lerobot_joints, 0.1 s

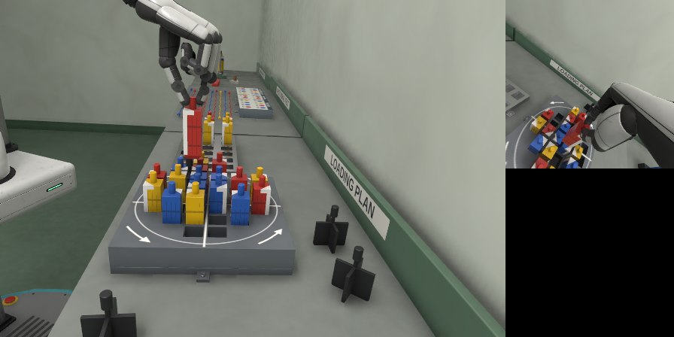R joints -6 -10 113 12 49 -50, 563 137 304, 5 6 -100, 87 49 7, 1, tips 22 49 176, 23 78 178, 9 65 89, -14 61 80, -31 60 72. Torso joints 461. Camera 907 -492 443, -29 88 -37, 94 34 7
{"j1.pos": -5.6, "j2.pos": -9.8, "j3.pos": 112.5, "j4.pos": 12.2, "j5.pos": 49.1, "j6.pos": -49.7, "grip.pos": 1, "thumb_x.pos": 21.6, "thumb_y.pos": 49.0, "thumb_z.pos": 176.3, "index_x.pos": 22.9, "index_y.pos": 78.2, "index_z.pos": 178.4, "middle_x.pos": 9.4, "middle_y.pos": 64.5, "middle_z.pos": 89.2, "ring_x.pos": -14.1, "ring_y.pos": 60.7, "ring_z.pos": 79.6, "little_x.pos": -31.3, "little_y.pos": 59.9, "little_z.pos": 72.1, "t1.pos": 461.0}

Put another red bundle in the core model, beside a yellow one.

{"j1.pos": 0.6, "j2.pos": -5.9, "j3.pos": 108.6, "j4.pos": 15.2, "j5.pos": 51.9, "j6.pos": -58.2, "grip.pos": 0, "thumb_x.pos": 22.8, "thumb_y.pos": 65.0, "thumb_z.pos": 171.4, "index_x.pos": 25.5, "index_y.pos": 61.6, "index_z.pos": 172.4, "middle_x.pos": 9.4, "middle_y.pos": 64.4, "middle_z.pos": 88.9, "ring_x.pos": -14.8, "ring_y.pos": 60.3, "ring_z.pos": 80.1, "little_x.pos": -30.7, "little_y.pos": 59.9, "little_z.pos": 71.9, "t1.pos": 461.1}
